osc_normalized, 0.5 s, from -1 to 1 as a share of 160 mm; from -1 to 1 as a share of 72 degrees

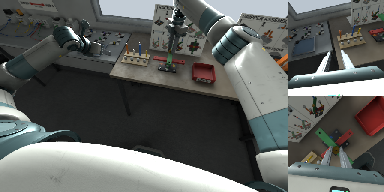R 783 -7 130, 0 0 -100, -78 -63 0, 29. L 637 384 149, 71 -7 -70, -10 -99 0, 42. Base. Camera 123 19 568, 53 12 -84, 23 -97 0

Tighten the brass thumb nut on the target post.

[-0.001, -0.001, -0.009, -0.002, 0.000, -0.782, 0.64, 0.000, 0.000, 0.000, 0.000, 0.000, 0.000, 0.35, 0.000, 0.000, 0.000]
